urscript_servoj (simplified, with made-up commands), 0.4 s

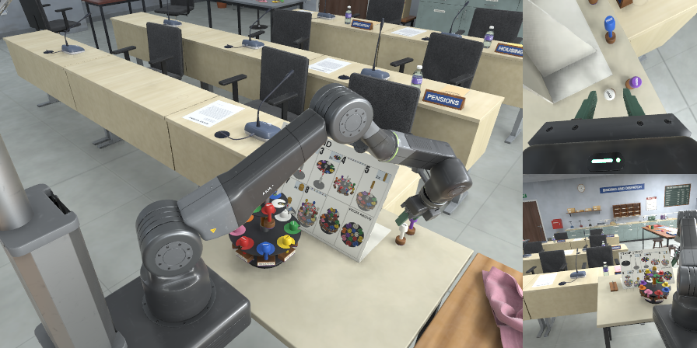R joints 23 68 43 28 72 -103, 703 -232 98, 15 42 -90, 94 -35 0, 48. Torso joints 524. Base. Camera -223 -562 850, 59 59 -55, 70 -71 -2
servoj([0.4064, 1.1951, 0.7572, 0.4829, 1.2547, -1.7921])
rq_move(143)
set_torso([0.524])
set_base([0.000, 0.000, 0.0000])

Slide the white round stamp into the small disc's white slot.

servoj([0.4044, 1.1906, 0.7658, 0.4840, 1.2486, -1.7922])
set_base([0.000, 0.000, 0.0003])
